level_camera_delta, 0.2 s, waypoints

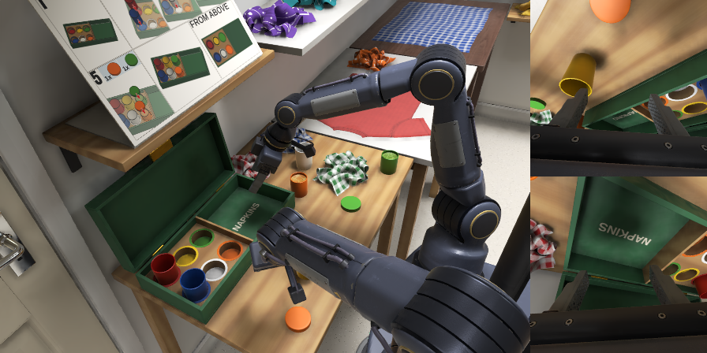R -78 667 807, -47 88 2, -5 0 -100, 78. L -26 675 533, -8 88 46, -98 1 -19, 78. Base. Camera 802, -5 64 77, 100 8 0

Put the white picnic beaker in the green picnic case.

R532501537500509500500 L513504512 B500500500
